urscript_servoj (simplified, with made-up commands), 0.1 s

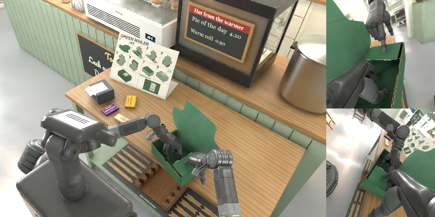R joints 51 35 -46 96 74 -79 -28, 472 -117 891, -3 -6 -100, 29 96 -7, 73, tips 15 -12 123, 15 108 123, 6 43 74, -10 40 66, -21 39 60. L joints 48 19 -44 71 78 -68 -36, 516 26 821, -16 -22 -96, -40 91 -14, 21, tips 16 -23 124, 15 -73 125, 6 -44 74, -10 -40 66, -21 -39 60. Torso joints 297. Base. Camera -140 -371 1896, 58 42 -70, 62 -78 5
right: servoj([0.8985, 0.6025, -0.8070, 1.6832, 1.2956, -1.3865, -0.4953])
right: rq_move(62)
right: set_thumb([0.015, -0.012, 0.123])
right: set_index([0.015, 0.108, 0.123])
right: set_middle([0.006, 0.043, 0.074])
right: set_ring([-0.010, 0.040, 0.066])
right: set_little([-0.021, 0.039, 0.060])
left: servoj([0.8332, 0.3267, -0.7655, 1.2435, 1.3683, -1.1852, -0.6339])
left: rq_move(200)
left: set_thumb([0.016, -0.023, 0.124])
left: set_index([0.015, -0.073, 0.125])
left: set_middle([0.006, -0.044, 0.074])
left: set_ring([-0.010, -0.040, 0.066])
left: set_little([-0.021, -0.039, 0.060])
set_torso([0.297])
set_base([0.000, 0.000, 0.0000])

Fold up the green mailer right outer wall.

right: servoj([0.9998, 0.5215, -0.8997, 1.6046, 1.2345, -1.5173, -0.4482])
right: rq_move(60)
right: set_index([0.015, 0.113, 0.120])
right: set_middle([0.007, 0.043, 0.073])
right: set_little([-0.022, 0.039, 0.060])
left: servoj([0.8169, 0.3239, -0.7647, 1.2324, 1.3731, -1.1741, -0.6505])
left: rq_move(191)
left: set_thumb([0.016, -0.019, 0.125])
left: set_index([0.014, -0.073, 0.125])
left: set_middle([0.006, -0.043, 0.074])
left: set_little([-0.021, -0.039, 0.059])
set_base([0.000, 0.000, -0.0004])
